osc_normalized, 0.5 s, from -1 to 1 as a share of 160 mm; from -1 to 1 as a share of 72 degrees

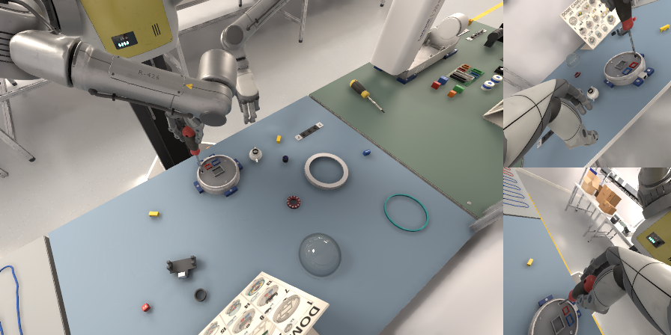R 520 -40 203, 0 -1 -100, -84 -54 1, 26, tips 15 28 134, 25 69 135, 7 70 135, -11 65 132. L 432 192 93, 0 0 -100, -98 20 0, 42, tips 14 -22 134, 26 -80 135, 7 -80 135, -11 -44 71. Base. Camera 1014 -154 705, -50 31 -81, 57 82 -4

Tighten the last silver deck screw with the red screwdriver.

[-0.020, -0.007, -0.002, 0.004, -0.005, -0.820, 0.79, 0.000, 0.000, 0.000, 0.000, 0.000, 0.000, 0.000, 0.000, 0.000, 0.000, 0.000, 0.000, 0.000, 0.000, 0.000, 0.000, 0.000, 0.000, 0.19, 0.000, 0.000, 0.000, 0.000, 0.000, 0.000, 0.000, 0.000, 0.000, 0.000, 0.000, 0.000, 0.000, 0.000, 0.000]
